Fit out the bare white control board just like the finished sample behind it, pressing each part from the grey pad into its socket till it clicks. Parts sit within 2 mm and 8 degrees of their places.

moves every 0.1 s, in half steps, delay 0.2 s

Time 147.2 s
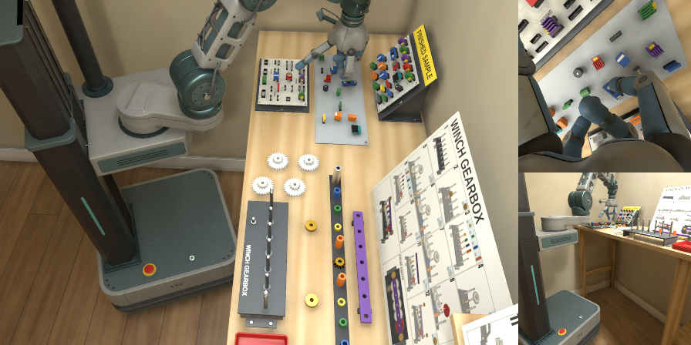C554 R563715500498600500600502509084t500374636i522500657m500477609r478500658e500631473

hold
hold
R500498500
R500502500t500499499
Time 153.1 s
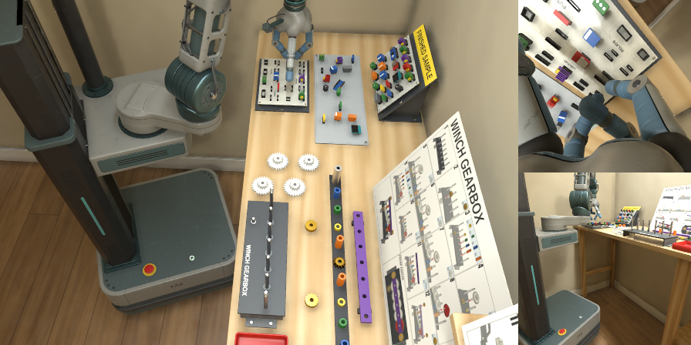C554 R523714518501600500507500600085t500373635i514500658m500477609r486500658e477621470

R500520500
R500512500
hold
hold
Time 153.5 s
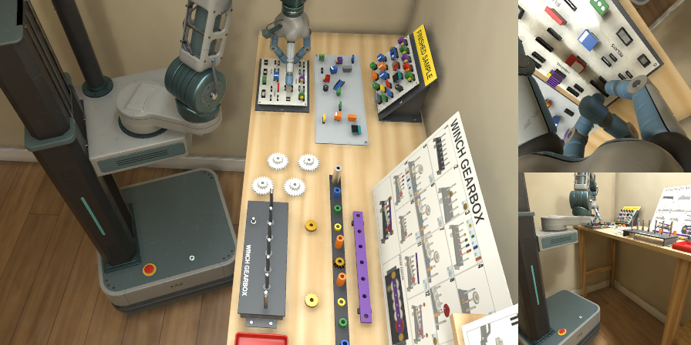C554 R522718519500600500507500600085t500373635i514500657m500477609r486500658e478621471

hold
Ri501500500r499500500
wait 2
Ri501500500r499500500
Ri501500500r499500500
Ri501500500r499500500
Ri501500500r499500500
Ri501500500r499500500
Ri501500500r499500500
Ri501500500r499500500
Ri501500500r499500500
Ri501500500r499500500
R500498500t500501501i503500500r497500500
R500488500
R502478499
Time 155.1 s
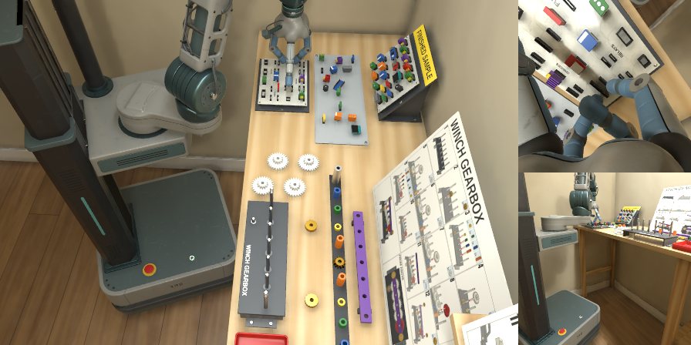C554 R522718519500600500507500600085t500373635i517500658m500477609r483500658e478621471

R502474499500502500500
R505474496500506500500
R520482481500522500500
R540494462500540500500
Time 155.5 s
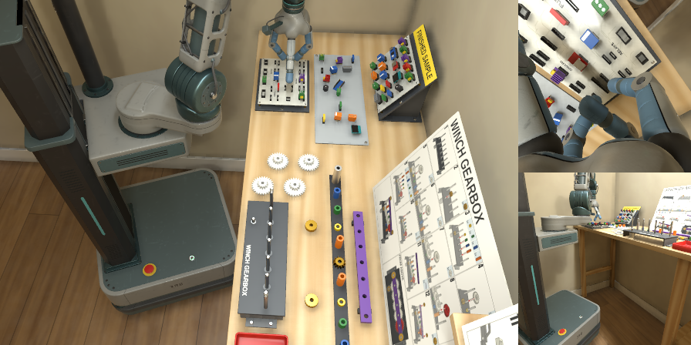C554 R523714518500600500508500600084t500374636i520500658m500477609r480500658e477620470

R560500442500560500500e523510482
R574502432500574500500e530512479
R578504426500578500500
R574510432500574500500
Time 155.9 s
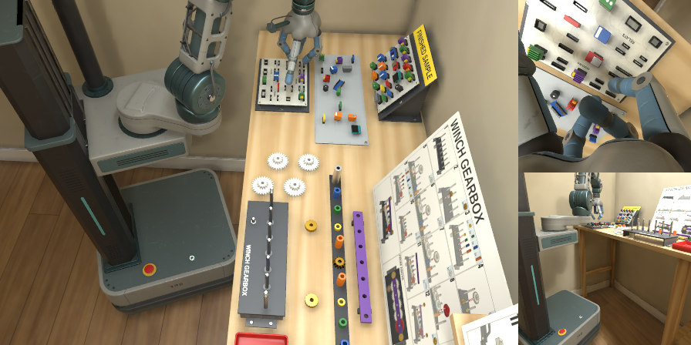C554 R533712509500600500542500591084t500374636i520500658m500477609r480500658e481622466

R556514448500558500500
R538514462499540498500
R520508481499520498500
hold
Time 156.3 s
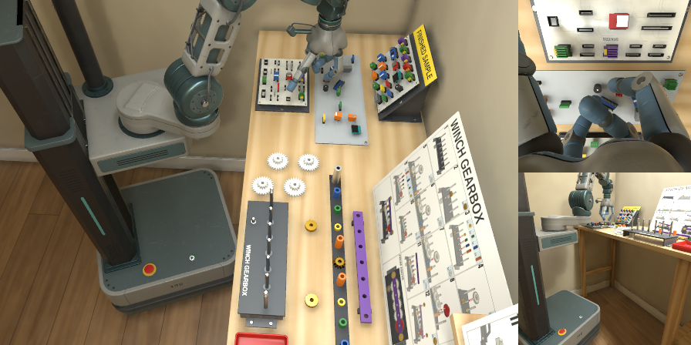C554 R547714496499600500580500560084t500374636i520500658m500477609r480500658e488624464

hold
hold
R500500500500500500500
R500502500
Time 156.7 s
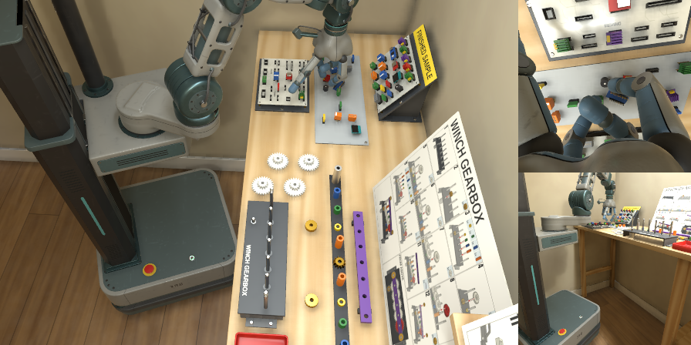C554 R548715494500600500583500555084t500374636i520500658m500477609r480500658e488624464

R498510501
R498522501
R498530501
R500532500
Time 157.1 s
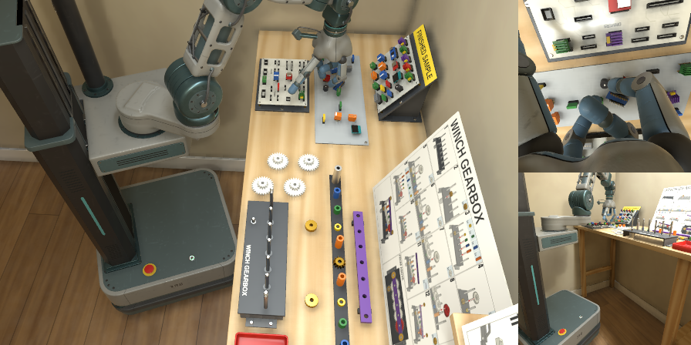C554 R548717495500600500583500555084t500374636i520500658m500477609r480500658e489625464

R500526500
R500518500
hold
R500502500
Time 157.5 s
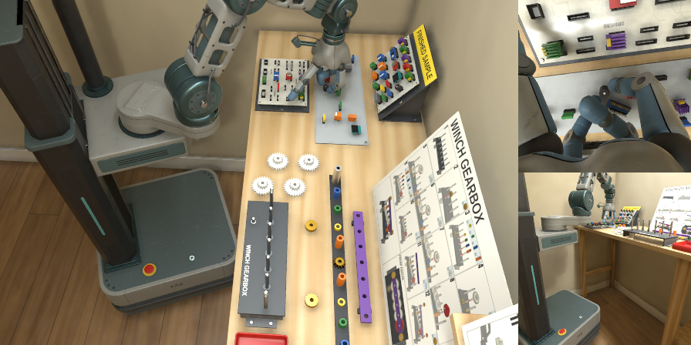C554 R548723495500600500583500555084t500374636i520500658m500477609r480500658e491626465

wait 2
Ri493500500r507500500
Ri485500493r515500493
Ri485500492r515500492
Ri485500492r515500492
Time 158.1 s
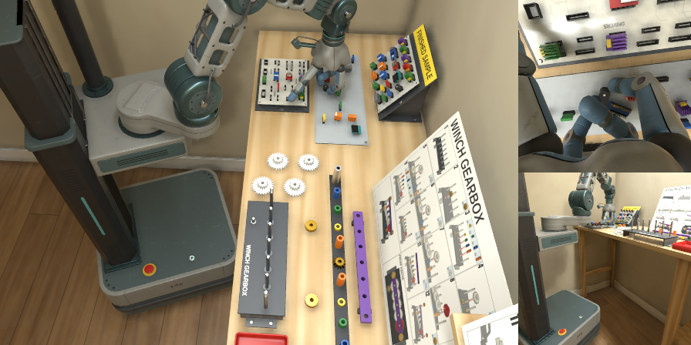C554 R548723495500600500583500555084t500374636i517500658m500477609r483500658e491626465

Ri485500492r515500492
hold
hold
hold
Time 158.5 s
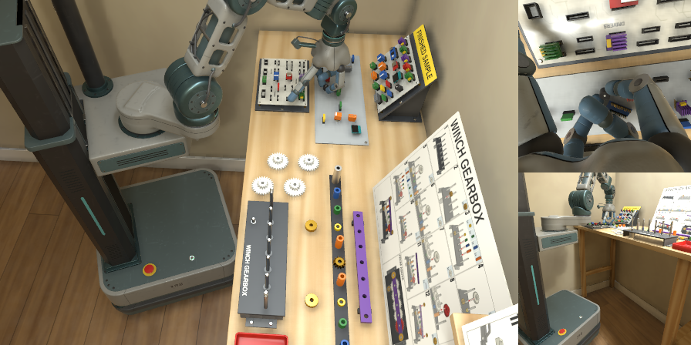C554 R548723495500600500583500555084t500374636i514500656m500477609r485500657e491626465

hold
R500488500
R500476500
R500464500
R496458500
R479460491500502500500
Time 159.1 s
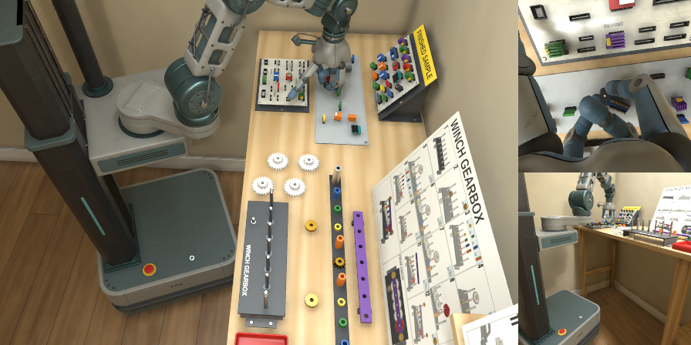C554 R548719495500600500583500555084t500374636i514500656m500477609r485500657e489625464

R461468484500506500500
R441482473500508500500
R424496464498510501500
R417500461499512503500
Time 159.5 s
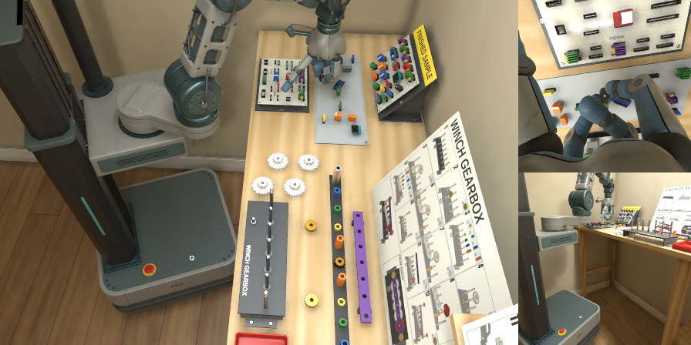C554 R540712491501600500585499552084t500374636i514500656m500477609r485500657e480621459

R417500463501512502500
R431502470501508502500
R450506480501506502500
R474516489
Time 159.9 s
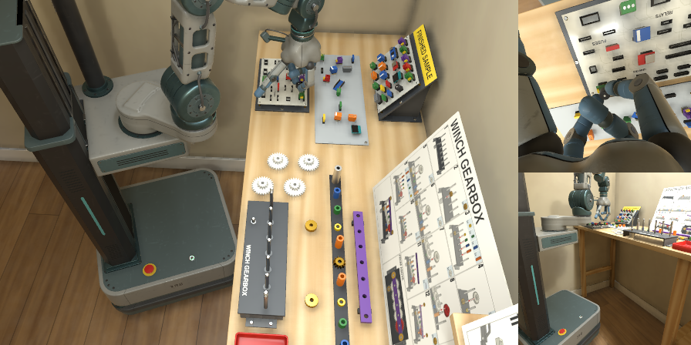C554 R523712484501600500589499545084t500374636i514500656m500477609r485500657e466617450

R491524495
R500524500
R500518500
R500510500
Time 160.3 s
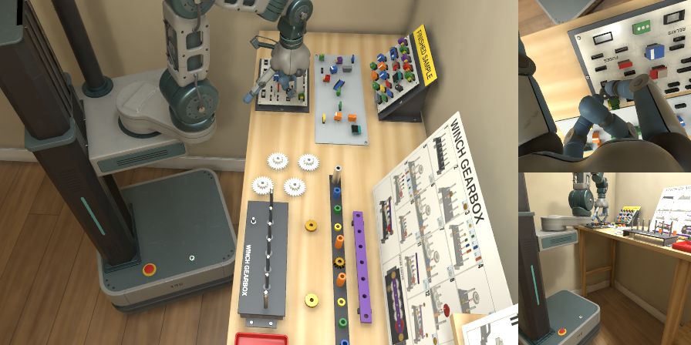C554 R520717482500600500590500544084t500374636i514500656m500477609r485500657e465617449

hold
hold
hold
R500504500
R500510500
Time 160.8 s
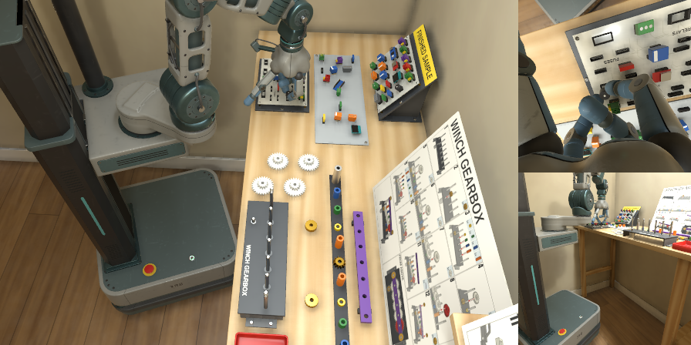C554 R520718482500600500590500544084t500374636i514500656m500477609r485500657e466617450

R500514500
R500512500
R500512500
R500512500
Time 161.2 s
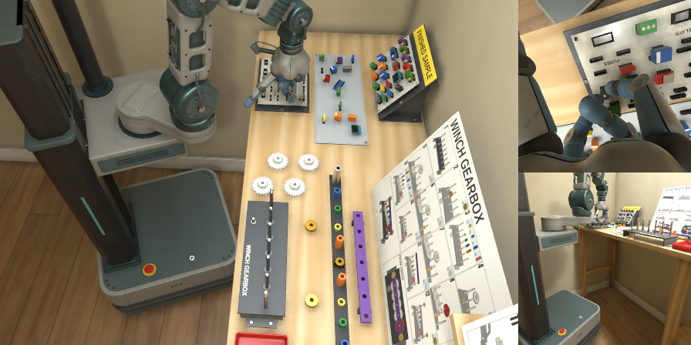C554 R520720482500600500590500544084t500374636i514500656m500477609r485500657e467617451

R500514500
R500516500
R500516500
R500512500498500501500
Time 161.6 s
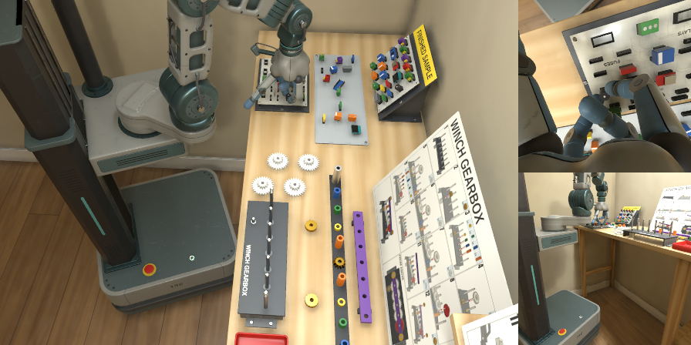C554 R520721482500600501590499544084t500374636i514500656m500477609r485500656e467617451

R500504500
R500498500
R500498500
hold
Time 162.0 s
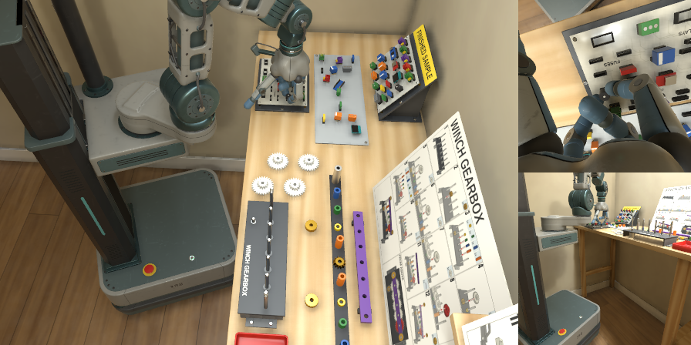C554 R520721482500600500590500544084t500374636i514500656m500477609r485500657e467617451

hold
Ri507500500r493500500
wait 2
Ri506500500r496500500
Ri502500501r500500501
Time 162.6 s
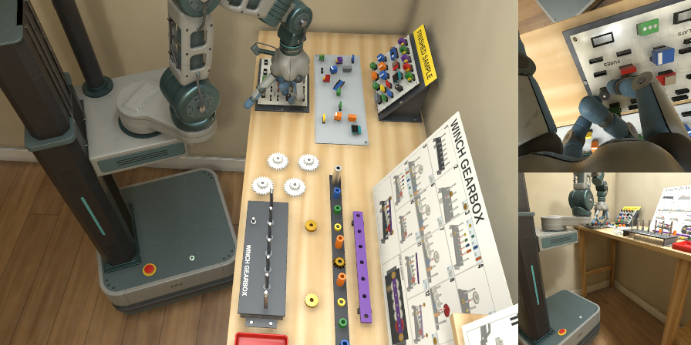C554 R520721482500600500590500544084t500374636i520500656m500477609r479500657e467617451

Ri500500501
Ri498500501r502500500
Ri498500501
Rr501500500
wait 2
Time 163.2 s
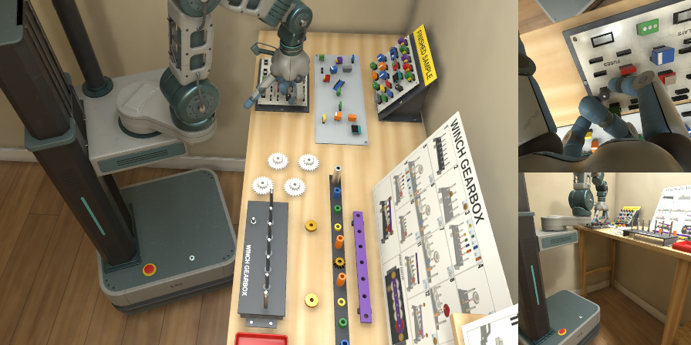C554 R520721482500600500590500544084t500374636i520500657m500477609r480500657e467617451

R500490500
R500478500
R500468500
R503464501500502500500
R515472511500510500500e506502498
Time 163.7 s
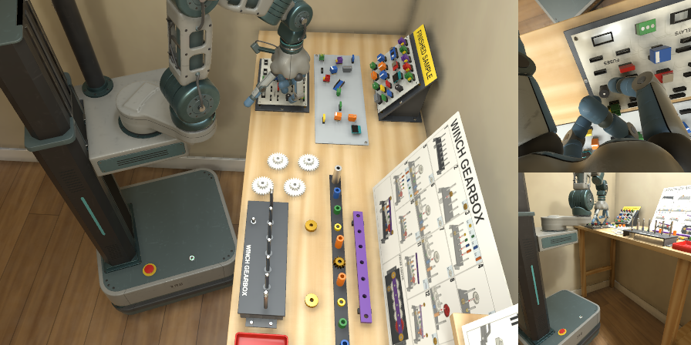C554 R520718482500600500590500544084t500374636i520500657m500477609r480500657e465617450

R532482524500518500500
R553494539500530500500
R569498551500542500500
R578502558500548500500
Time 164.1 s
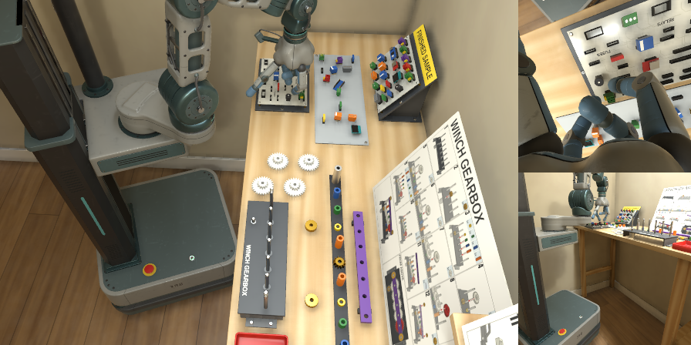C554 R525712486500600500594500535084t500374636i520500657m500477609r480500657e470618453

R581502559500550500500
R576502557500546500500
R566504548501538497500
R544508534501526497500
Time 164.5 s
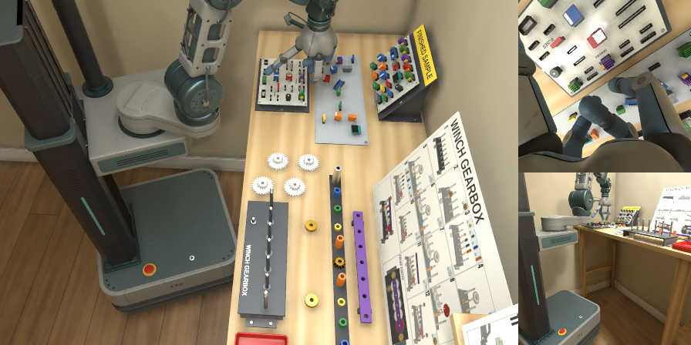C554 R542712498499600500600501500084t500374636i520500657m500477609r480500657e485623466

R525510518501516497500
R510506509
R503502501
hold
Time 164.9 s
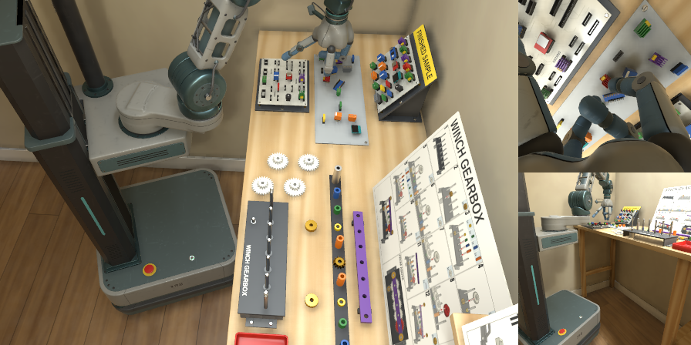C554 R550714504499600500598501482084t500374636i520500657m500477609r480500657e491625471

hold
hold
hold
hold
hold
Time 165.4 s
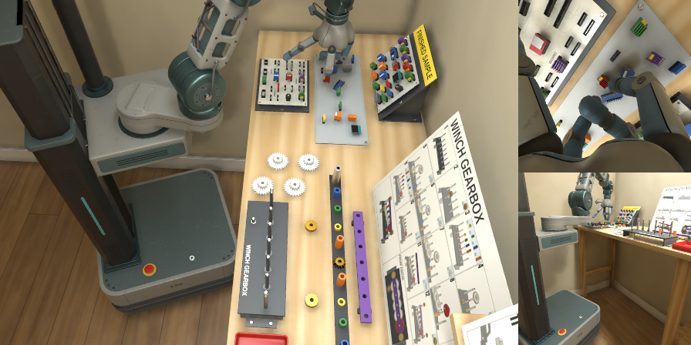C554 R550714504500600500598500482084t500374636i520500657m500477609r480500657e491625471

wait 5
R500510500
R500522500
R500530500500498500500
R500530500
R500526500
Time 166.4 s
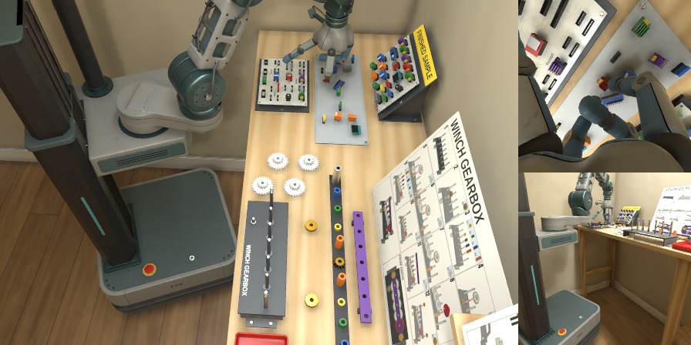C554 R550718504500600500598500483084t500374636i520500657m500477609r480500657e492626472

R500518500
R500508500
R500502500
hold
